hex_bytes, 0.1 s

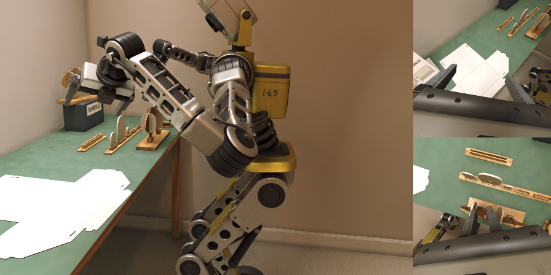R -238 243 1402, -31 94 -12, -36 0 93, 23. L -264 167 826, -50 65 57, 85 27 45, 110. Base. Camera 443, 1 28 96, 100 -4 0

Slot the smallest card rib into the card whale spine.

81D86C8148527FD726C11800800800800800800000800800800
